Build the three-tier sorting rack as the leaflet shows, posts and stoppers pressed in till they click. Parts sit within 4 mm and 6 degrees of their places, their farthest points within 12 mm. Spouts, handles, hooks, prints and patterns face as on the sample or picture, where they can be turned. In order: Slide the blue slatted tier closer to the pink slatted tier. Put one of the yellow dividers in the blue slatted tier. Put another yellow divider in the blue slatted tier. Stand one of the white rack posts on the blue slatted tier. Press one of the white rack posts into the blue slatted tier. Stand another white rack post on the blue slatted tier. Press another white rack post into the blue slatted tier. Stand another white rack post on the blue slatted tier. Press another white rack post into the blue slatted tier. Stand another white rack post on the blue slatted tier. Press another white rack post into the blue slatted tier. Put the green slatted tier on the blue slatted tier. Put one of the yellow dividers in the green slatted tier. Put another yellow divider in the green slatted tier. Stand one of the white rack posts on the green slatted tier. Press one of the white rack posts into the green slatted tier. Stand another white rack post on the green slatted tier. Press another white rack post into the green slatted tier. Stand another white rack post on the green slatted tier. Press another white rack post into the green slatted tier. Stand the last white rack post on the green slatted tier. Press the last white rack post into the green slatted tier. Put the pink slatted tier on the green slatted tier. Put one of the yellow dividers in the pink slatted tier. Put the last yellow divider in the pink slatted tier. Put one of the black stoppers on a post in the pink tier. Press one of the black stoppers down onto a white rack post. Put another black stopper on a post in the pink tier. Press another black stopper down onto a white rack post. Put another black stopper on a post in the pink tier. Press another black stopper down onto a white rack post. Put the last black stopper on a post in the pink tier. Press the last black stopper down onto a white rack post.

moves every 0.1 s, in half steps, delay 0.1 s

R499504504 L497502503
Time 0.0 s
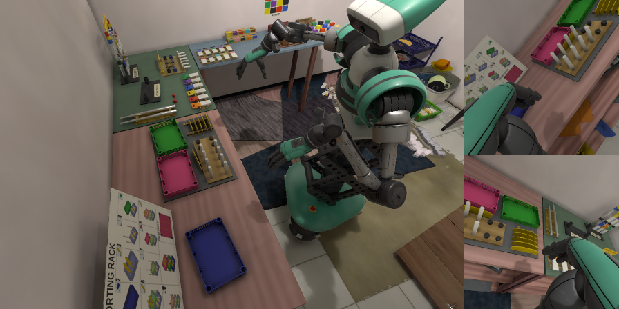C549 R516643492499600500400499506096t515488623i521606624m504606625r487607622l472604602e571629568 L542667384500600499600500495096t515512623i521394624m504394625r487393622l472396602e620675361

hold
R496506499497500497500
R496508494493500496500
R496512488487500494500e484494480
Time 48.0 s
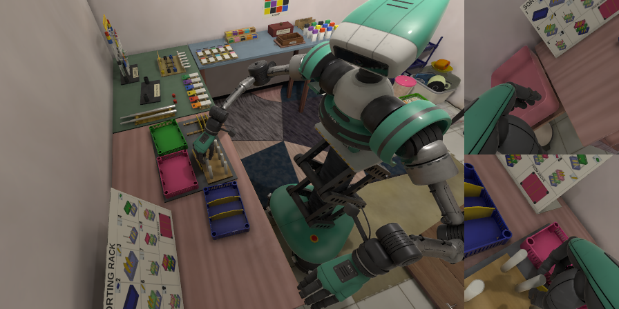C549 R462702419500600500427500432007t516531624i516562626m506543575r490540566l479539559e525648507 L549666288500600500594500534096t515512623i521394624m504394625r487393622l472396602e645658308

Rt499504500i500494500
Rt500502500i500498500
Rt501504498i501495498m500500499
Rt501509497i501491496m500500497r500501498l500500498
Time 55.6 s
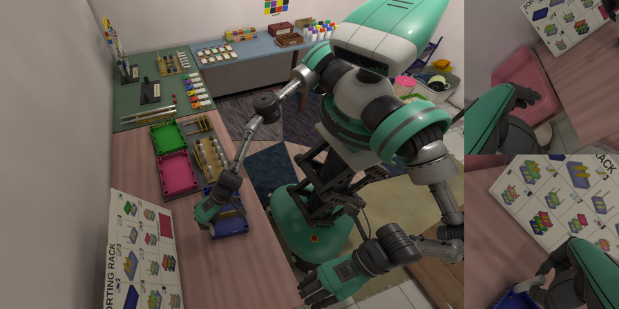C549 R471698340503600502412503453004t516533624i516559625m506545563r490543556l478542551e525639429 L549666288500600500594500534096t515512623i521394624m504394625r487393622l472396602e645658308

R500496500t500498500i500501499
R500488500t500498500i500502499
R500478500499500502500t500497500i500503500
R504470501497500503500t500492500i500510500m500499504r500499504l500499501
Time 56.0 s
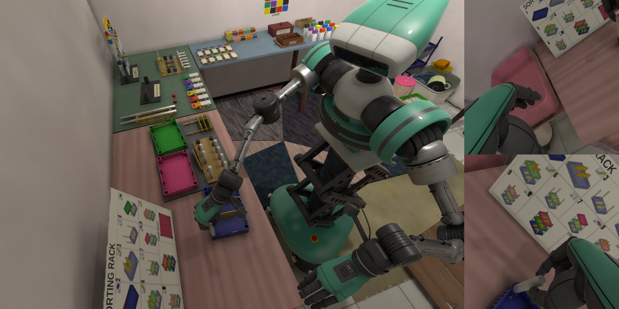C549 R471697340503600502412503453007t516531624i516561625m506545563r490543556l478542551e525638429 L549667288500600500594500534096t515512623i521394624m504394625r487393622l472396602e645658308

R509468505497500503500t499492500i499510500l501498505
R518476510m500498505r500497504l500499504
R525490513499498502500m500500506r500499505l500499502e479496531
R527504513m500500506r500499505l500500502
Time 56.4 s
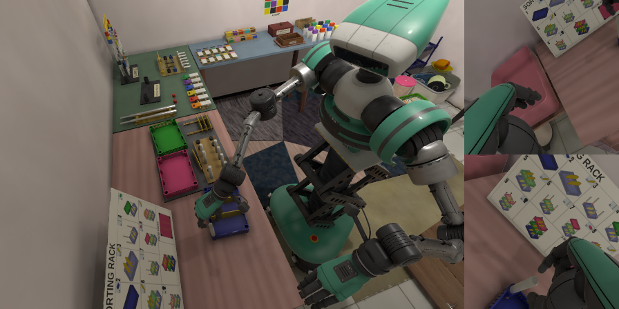C549 R473692341501600500412501453019t515523624i515571625m506543567r490541560l478540555e522637433 L549666288500600500594500534096t515512623i521394624m504394625r487393622l472396602e645658308

R525510513500500500500m500501505r500500504
R516512508m500500502
R508516503m500500502r500500501l500500502
R501520503m500500501r500500501
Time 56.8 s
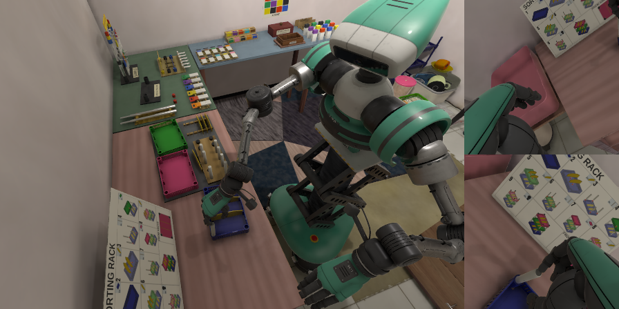C549 R478693343500600500412500452021t515522624i515572625m506543573r490540565l478540557e519638438 L549666288500600500594500534096t515512623i521394624m504394625r487393622l472396602e645658308

R501524504
R502530507l501500501
R504536508i500500501l501499501
R504542508
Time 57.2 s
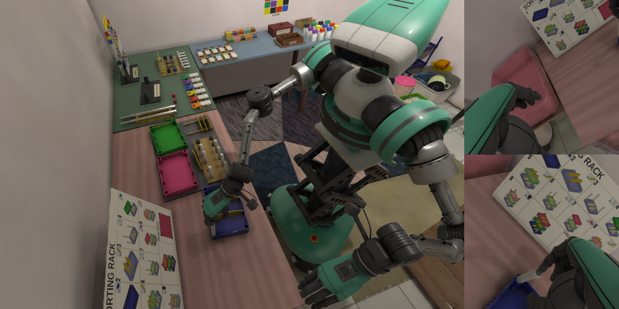C549 R478694343498600499412498452021t515522624i515572625m506543574r490540566l478540559e519639439 L550666288500600500594500534096t515512623i521394624m504394625r487393622l472396602e645658308

R503546509
R502546511i501493500
Ri501491500
Ri502489500
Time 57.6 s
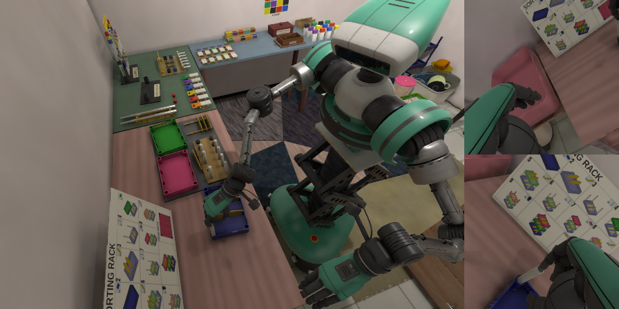C549 R478695343496600497413495452024t515522624i514579625m506543574r490540566l479539559e519640440 L550666288500600500594500534096t515512623i521394624m504394625r487393622l472396602e645658308

Ri502488500
Ri502487500
Ri502486500
Ri502485500
Ri502484500
R503542509t500498501i502487500
R502534507t500498500
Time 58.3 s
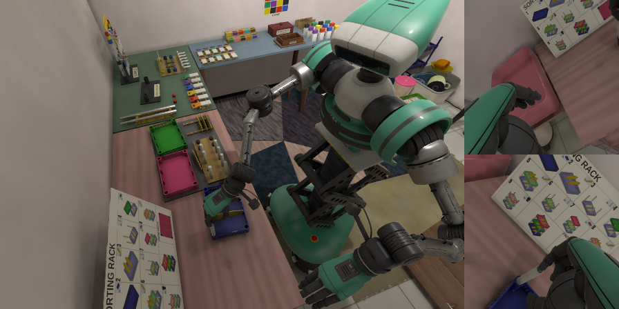C549 R478695343495600497413494452023t515522624i515576626m506543574r490540566l479539559e519640440 L550666288500600500594500534096t515512623i521394624m504394625r487393622l472396602e645658308

R501522504i501487498
R500508500
R500496500i501487498
R500484500
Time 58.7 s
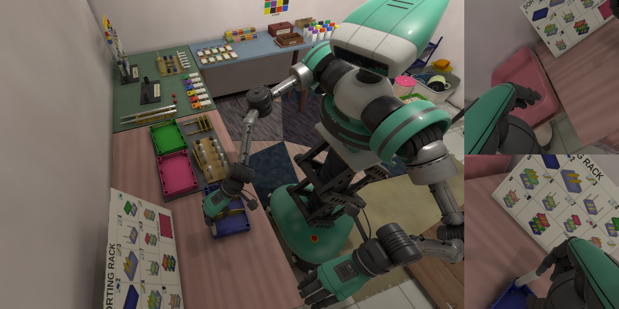C549 R478694343498600499412498452021t515520624i516568625m506543574r490540566l479539559e519640439 L549666288500600500594500534096t515512623i521394624m504394625r487393622l472396602e645658308

R498472506i500499499
R493472534501498498500i499508500e480484535
R486480567501496498500i499510501
R479490594501496498500i499508501
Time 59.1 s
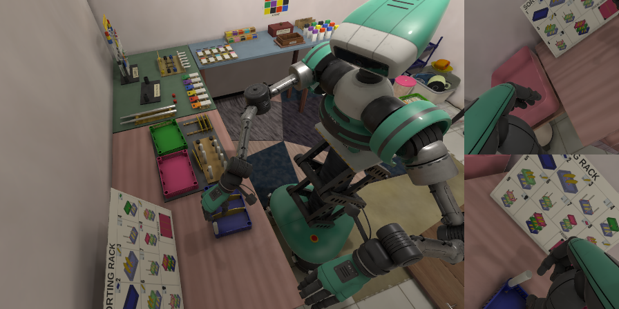C549 R477690347500600500413500452021t515520624i516568624m506543574r490540566l479539559e518637441 L549666287500600500594500534096t515512623i521394624m504394625r487393622l472396602e645658308

R476498608501494498500
R474502614500494500500e479500613
R475500612500494500500
R477500613501494498500
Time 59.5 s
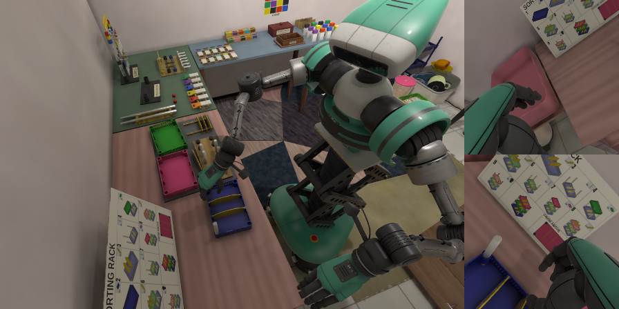C549 R472689369499600500414500448024t515520624i515573625m506543574r490540566l479539559e512638463 L549666288500600500594500534096t515512623i521394624m504394625r487393622l472396602e645658308

R477502613501494498500
R475502612500494500500
R476502610500494500500e518488597
R476502610501494498500e523486590
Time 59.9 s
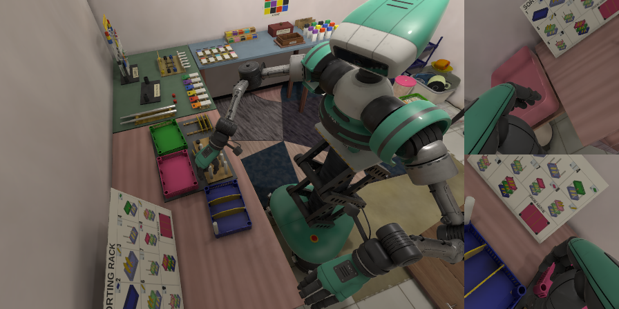C549 R467689392500600500417499445024t515520624i515573625m506543574r490540566l479539559e513638485 L549666288500600500594500534096t515512623i521394624m504394625r487393622l472396602e645658308

R475500612503494499500e528484587
R477502613503494499500e533488583
R476504610500494500500e537486578
R478508602
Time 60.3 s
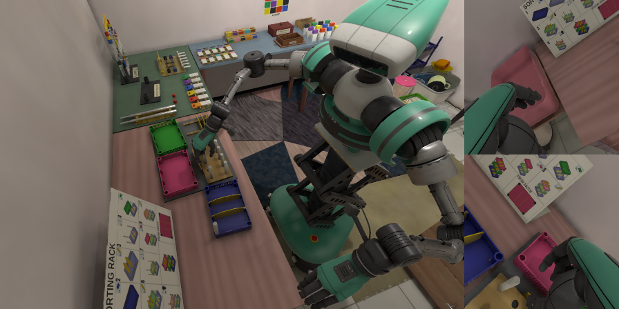C549 R462690415500600501419500441024t515520624i515573625m506543574r490540566l479539559e518635504 L549666288500600500594500534096t515512623i521394624m504394625r487393622l472396602e645658308

R481514588500496500500
R488520555
R494522525
R500518506
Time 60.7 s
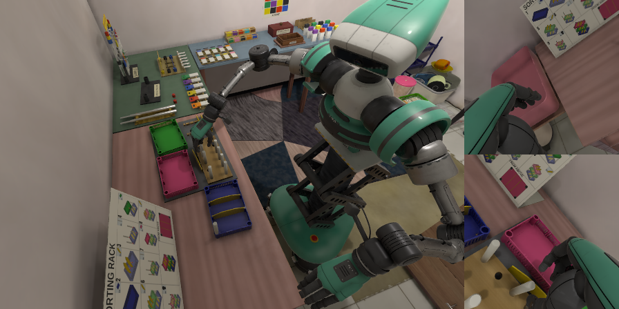C549 R459693430500600500421500439024t515520624i515573625m506543574r490540566l479539559e525633515 L549666288500600500594500534096t515512623i521394624m504394625r487393622l472396602e645658308

hold
hold
hold
R498508499500498500500t500505500i500496500
R496518499
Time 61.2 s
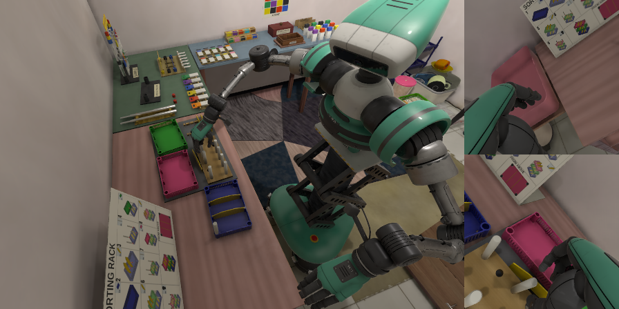C549 R459694430500600500421500439024t515520624i515573625m506543574r490540566l479539559e525634515 L549666288500600500594500534096t515512623i521394624m504394625r487393622l472396602e645658308

R496528499i500496500
R496530499t500504500i500496500
R498526499i500496500
R500518500t500503500i500496500
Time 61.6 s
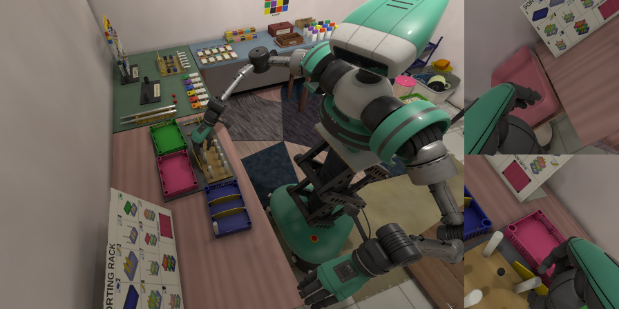C549 R458699430500600500421500438016t515525624i515569625m506543574r490540566l479539559e525635514 L549666288500600500594500534096t515512623i521394624m504394625r487393622l472396602e645658308

R502510501t500503500i500496500
Rt500503500i500495500
R500502500t500504500i500495500
Ri500495500
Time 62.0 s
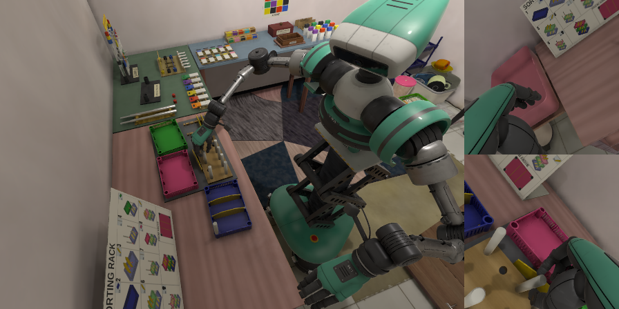C549 R458702430500600500421500438010t515529624i515564625m506543574r490540566l479539559e525636514 L549666288500600500594500534096t515512623i521394624m504394625r487393622l472396602e645658308

Rt500503500i501495500
Rt500504500i501495500
Rt500501499i501498499
Rt500505498i501494497m500500498r500500499l500500499
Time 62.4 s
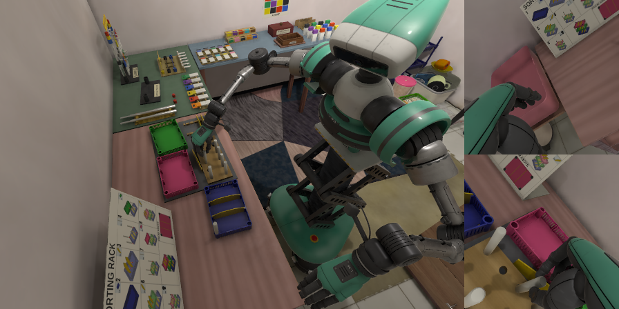C549 R458702430500600500421500438005t515531624i516559626m506543574r490540566l479539559e525636514 L549666288500600500594500534096t515512623i521394624m504394625r487393622l472396602e645658308

Rt500510497i501491496m500500497r500500497l500500497
R500500500m500500497l501500497
R500498500t501509498i501492498m500500497r500500497
R500488500m500500497r500500497l501501498
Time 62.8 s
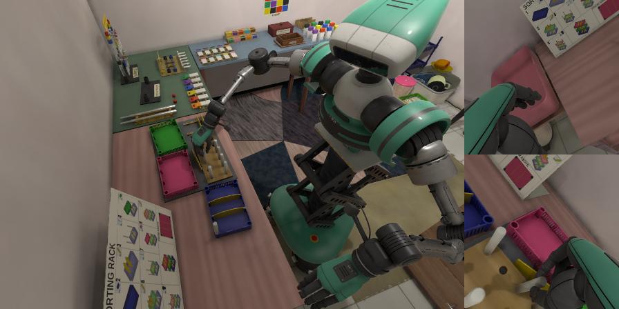C549 R458702430500600500421500438004t515532624i516558625m506544572r490540564l479539557e525636514 L549666288500600500594500534096t515512623i521394624m504394625r487393622l472396602e645658308

R501472498m500500497l500500498
R506446487m500500497r500500497l500500498
R515426475m500500497r500500497l500500498
R521410463501502498500e487470489
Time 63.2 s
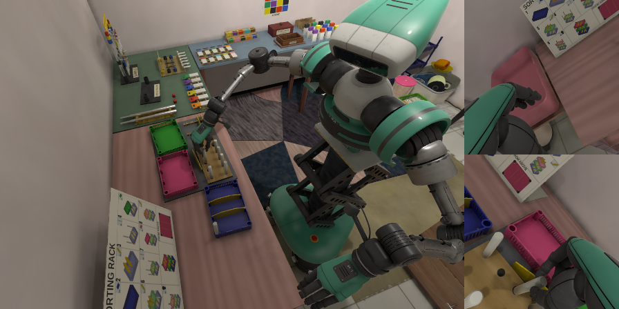C549 R458697429500600500421500438004t515532624i516558625m507544568r491540561l479539554e525635514 L549666288500600500594500534096t515512623i521394624m504394625r487393622l472396602e645658308

R527406452501504498500m500500497r500501498l500501498
R531410439500504500500
R539426429500504500500
R545454416500504500500t502509498m500501498r499501499l500501499
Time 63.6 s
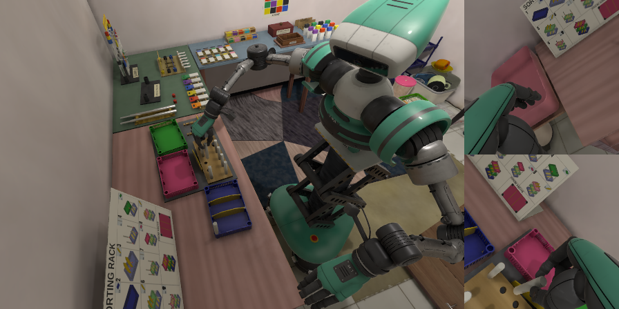C549 R463678420500600500420500440004t515532624i516558625m507544565r491541558l479540552e522630511 L549666288500600500594500534096t515512623i521394624m504394625r487393622l472396602e645658308

R551482405500506500500
R554506402501506498500e467504428
R554516402500506500500r500501499l500501500e471506423
R552524403500506500500e475510418
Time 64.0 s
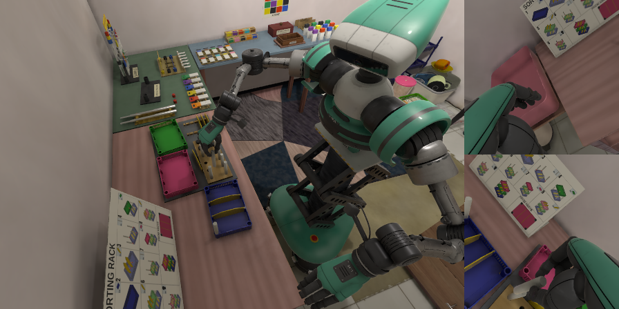C549 R475673399501600501417501444004t516532624i516558625m507545563r490541557l478541551e514630494 L549667288500600500594500534096t515512623i521394624m504394625r487393622l472396602e645658308

R554526402500506500500e481516411
R554528402500506500500e486516409
R553526404498506499500e491514406
R553530404500506500500
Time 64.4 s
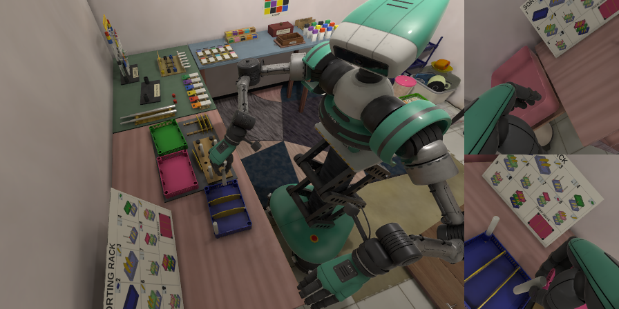C549 R484678381500600501415501447004t516532624i516558625m507545563r490542556l478542551e511632480 L549666288500600500594500534096t515512623i521394624m504394625r487393622l472396602e645658308

R553528404500506500500
R553526404499506502500
R553526406499506502500e521512401
R548530415e526510412
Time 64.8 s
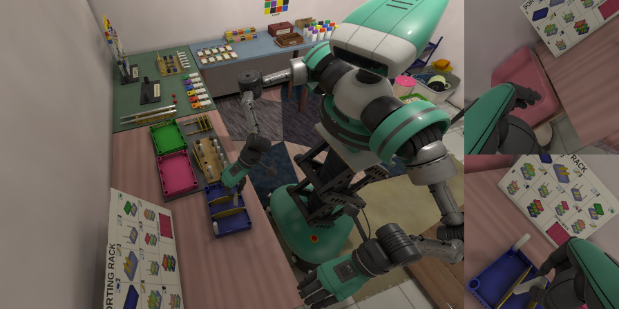C549 R495684361501600501413501451004t516532624i516558625m507545563r490542556l478542551e512636460 L549666288500600500594500534096t515512623i521394624m504394625r487393622l472396602e645658308

R541534429498504499500e527512427
R525536458
R510530484
R498518499
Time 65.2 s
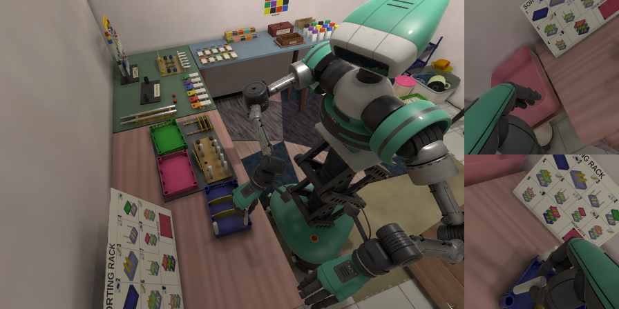C549 R504691347501600500412501453004t516532624i516558625m507545563r490542556l478542551e517638444 L549667287500600500594500534096t515512623i521394624m504394625r487393622l472396602e645658308

hold
hold
hold
R517500512
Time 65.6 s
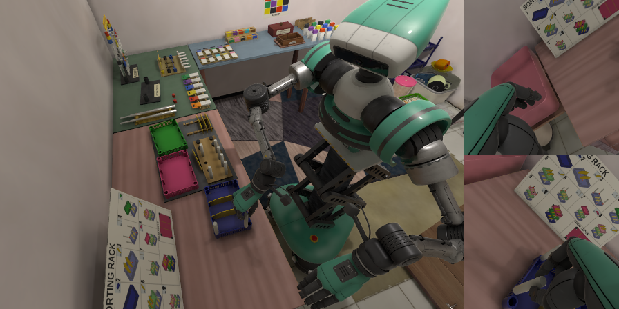C549 R503693346501600500412500453004t516532624i516558625m507545563r490542556l478542551e517639444 L549666288500600500594500534096t515512623i521394624m504394625r487393622l472396602e645658308

R529504520502500501500
R521506518
R506506508
R499506504
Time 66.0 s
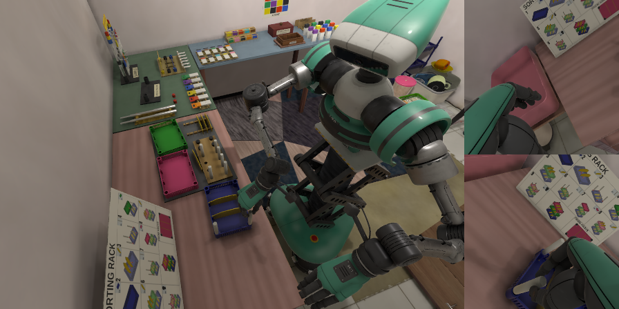C549 R507694349500600501411500453004t516532624i516558625m507545563r490542556l478542551e517640446 L549666288500600500594500534096t515512623i521394624m504394625r487393622l472396602e645658308

R497506501
R497504501
R497506501
R497506501
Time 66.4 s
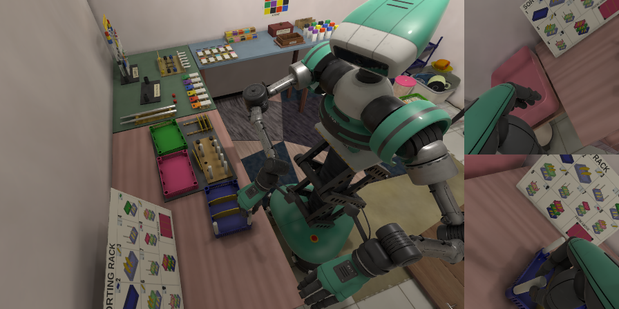C549 R507695350500600501412501453004t516532624i516558625m507545563r490542556l478542551e517641446 L549666288500600500594500534096t515512623i521394624m504394625r487393622l472396602e645658308

R497508501
R499510502
R502512501
R502508501
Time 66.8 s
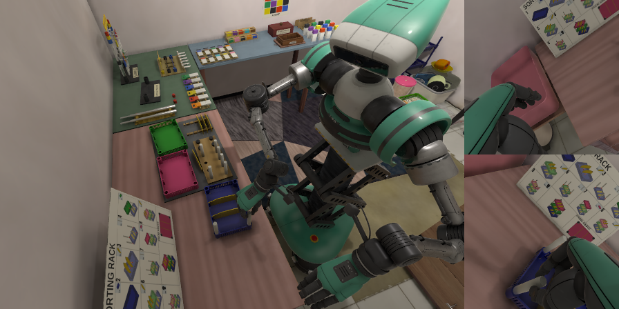C549 R506698350500600501412501453004t516532624i516558625m507545563r490542556l478542551e517642446 L549666288500600500594500534096t515512623i521394624m504394625r487393622l472396602e645658308

hold
hold
R500500500t501506498i501494498r500501499
Rt500502499i500498499r500501500
Rt500499500i500501500r500499500
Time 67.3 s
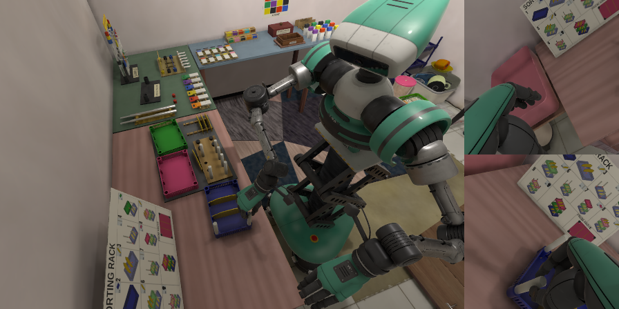C549 R506698350500600501411501453004t516532624i516558625m507545563r490543556l478542551e517642446 L549666288500600500594500534096t515512623i521394624m504394625r487393622l472396602e645658308

R500494500t500499500i500501500r500499500
R500484500t500498500i500502500
R502474501t500498500i500502500
R509470505t500495500i499507500m500500502r500500502l500499501
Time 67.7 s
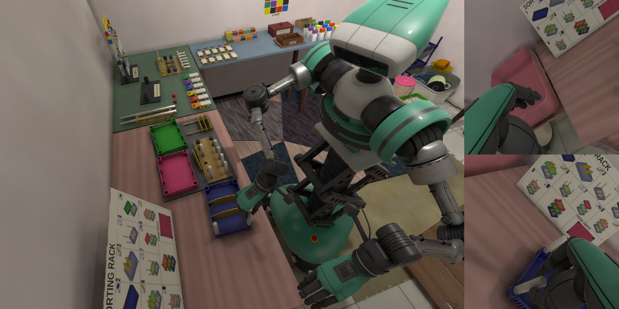C549 R506696350500600501412501453008t516530624i516560625m507545563r490542556l478542551e517642446 L549666288500600500594500534096t515512623i521394624m504394625r487393622l472396602e645658308

R518472510497500501500t500491500i499511500r500498503l500500503e493486508
R527484515t499493500m500499507r500499505l500499504e492490510
R532498519m500499504
R523510512t500499500m500499507r500500502l501497504
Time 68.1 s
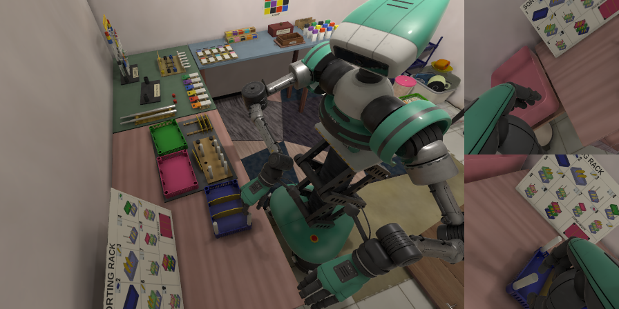C549 R510692352499600500412499453020t515522624i515571625m507544568r490540560l478541555e516639448 L549667288500600500594500534096t515512623i521394624m504394625r487393622l472396602e645658308

R511516506m499500505r500500502l501498503
R503520503r500500502l501499503
R503520505m500500502r500500502
R502526507r500500502
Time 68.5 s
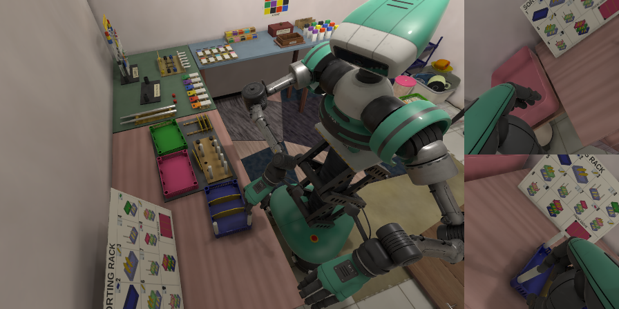C549 R513694353499600499412498453021t515522624i515571625m506544573r490540563l479539558e516641449 L549666288500600500594500534096t515512623i521394624m504394625r487393622l472396602e645658308

R500532506m500500501r500500502l500500501
R500536506i500502501r500500502
R503540509
R503540509
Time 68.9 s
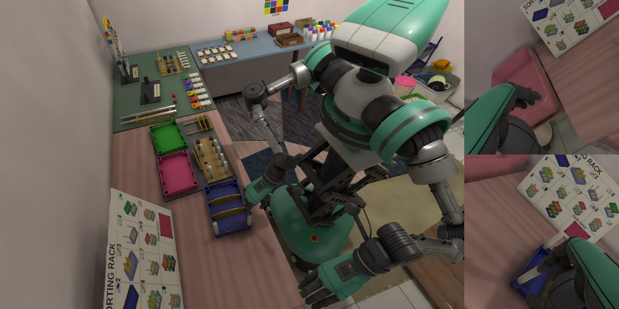C549 R513694353497600497412496453021t515522624i515571624m506543574r490540566l479539560e516642450 L550666288500600500594500534096t515512623i521394624m504394625r487393622l472396602e645658308

hold
Ri500501502
hold
R500538506t500498500i500503502
R499530504i499504501
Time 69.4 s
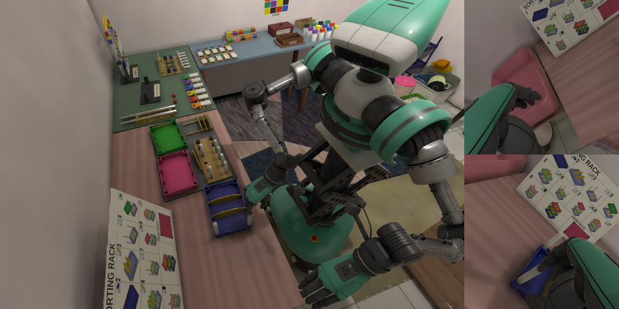C549 R513694353496600496412495453022t515521624i515572625m506543574r490540566l479539560e515642450 L550666288500600500594500534096t515512623i521394624m504394625r487393622l472396602e645658308

R499520502i499504501
R498510499
R496498499
R496486499i500503501
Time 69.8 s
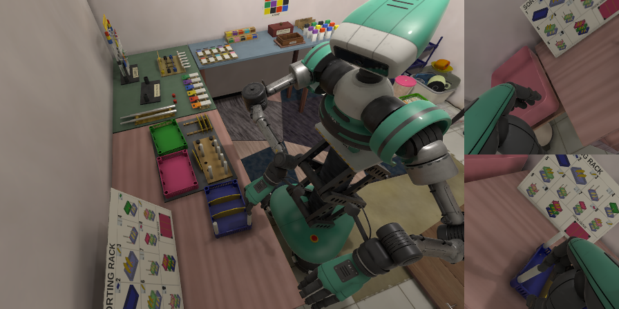C549 R513694353498600498412497453023t515520624i515573626m506543574r490540566l479539560e516642450 L549666288500600500594500534096t515512623i521394624m504394625r487393622l472396602e645658308

R494476506503500497500
R485472533503498499500i500499499e487480533
R471478566501496498500i500498499e479480569
R459488590500492500500i500498499e478486598
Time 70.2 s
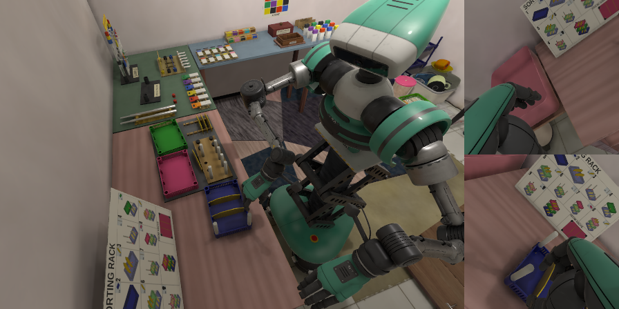C549 R511689357499600500412499453025t515520624i515575626m506543574r490540566l479539560e514640452 L549666287500600500594500534096t515512623i521394624m504394625r487393622l472396602e645658308

R455498601500492500500e486492611
R452502606500492500500e495492616
R452500606501492498500e505488618
R454502607503490499500e514488616
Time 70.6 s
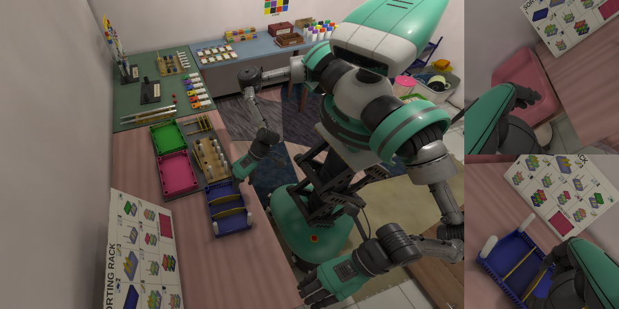C549 R501689378499600500415499448024t515520624i515574625m506543574r490540566l479539560e511637474 L549666288500600500594500534096t515512623i521394624m504394625r487393622l472396602e645658308

R452500604502490501500e522484615
R452502604500492500500e531484610
R452502606500492500500e539482604
R452500606501492498500
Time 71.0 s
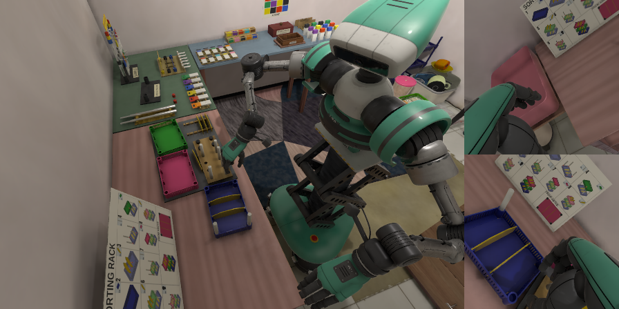C549 R492689400499600500418499442024t515520624i515574625m506543574r490540566l479539560e516634497 L549666288500600500594500534096t515512623i521394624m504394625r487393622l472396602e645658308

R454502607501492498500
R454502605500492500500
R455504603502492501500
R455508597502492501500
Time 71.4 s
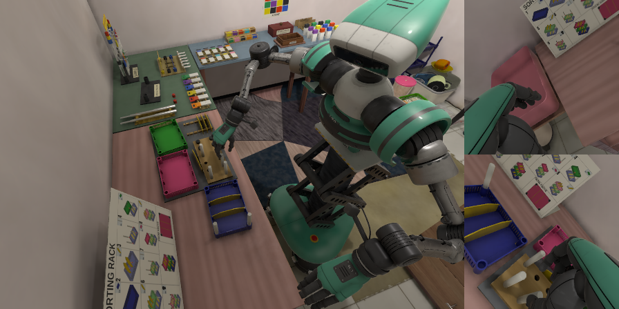C549 R482689422499600500422499437024t515520624i515574625m506543574r490540566l479539560e526631516 L549666288500600500594500534096t515512623i521394624m504394625r487393622l472396602e645658308

R461512584500494500500
R475520555500496500500
R487524525
R497518508
